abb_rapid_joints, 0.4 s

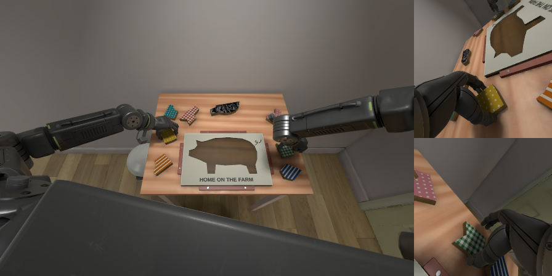R joints 96 26 -142 103 62 -73 156, 477 -240 44, 0 0 -100, 39 -92 0, 66, tips 13 0 104, 20 78 105, 5 78 105, -8 34 55, -18 33 51. L joints 29 65 -60 104 73 -34 -20, 441 253 21, 0 0 -100, -65 76 0, 49, tips 13 -7 105, 20 -69 105, 5 -70 105, -8 -34 55, -18 -33 50. Torso joints 756. Base. Head 12 60. Camera 119 15 630, 49 10 -87, 21 -98 0
T_ROB_R: MoveAbsJ [96.4,26.4,-142.4,102.9,61.6,-73.1,156.4], vmax, fine, tool0;
T_ROB_R: g_MoveTo 65.6;
T_ROB_R: Set_thumb [12.6,0.0,104.2];
T_ROB_R: Set_index [19.6,78.3,105.0];
T_ROB_R: Set_middle [5.2,78.1,105.3];
T_ROB_R: Set_ring [-8.4,33.5,55.1];
T_ROB_R: Set_little [-17.8,32.7,50.6];
T_ROB_L: MoveAbsJ [28.9,65.2,-59.7,104.2,72.6,-34.1,-19.8], vmax, fine, tool0;
T_ROB_L: g_MoveTo 49.4;
T_ROB_L: Set_thumb [12.6,-7.4,104.7];
T_ROB_L: Set_index [19.7,-69.3,105.5];
T_ROB_L: Set_middle [5.3,-69.6,105.2];
T_ROB_L: Set_ring [-8.4,-33.6,55.2];
T_ROB_L: Set_little [-18.1,-32.9,50.1];
Set_torso [755.8];
Set_base [0.0,0.0,0.0];
Set_head [12.0,59.9];

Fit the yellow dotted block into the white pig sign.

T_ROB_R: Set_thumb [12.7,-0.3,104.2];
T_ROB_R: Set_middle [5.2,78.0,105.3];
T_ROB_R: Set_ring [-8.4,33.6,54.8];
T_ROB_R: Set_little [-17.8,32.8,50.9];
T_ROB_L: MoveAbsJ [29.5,66.2,-59.2,106.2,72.3,-35.3,-18.2], vmax, fine, tool0;
T_ROB_L: g_MoveTo 32.5;
T_ROB_L: Set_thumb [13.6,-24.8,102.8];
T_ROB_L: Set_index [19.0,-60.5,104.4];
T_ROB_L: Set_middle [5.4,-62.5,104.0];
T_ROB_L: Set_ring [-8.4,-33.6,51.9];
T_ROB_L: Set_little [-17.0,-32.9,46.9];
Set_base [0.0,-0.2,0.0];
